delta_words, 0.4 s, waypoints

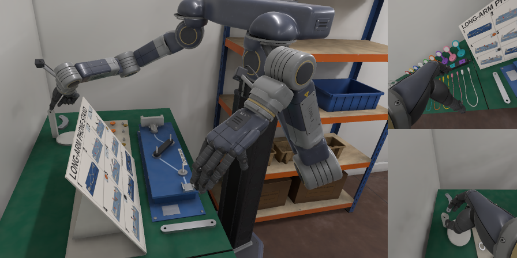R -514 459 1006, -56 83 3, 6 0 100, 30, tips 15 24 124, 24 70 125, 6 69 125, -10 40 66, -22 39 60. L 76 333 452, 0 100 0, 87 0 50, 96, tips 15 12 123, 21 -106 124, 4 -106 125, -13 -107 122, -28 -104 102. Base. Camera 613, 3 47 88, 100 -6 0

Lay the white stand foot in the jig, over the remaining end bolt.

R left 8 up 13 away 25 tipnear 3 ccw 25 tipleft 15 open 14t500493500i500506500m500506500r500500499l500500500 L right 0 tipaway 0 B500500500
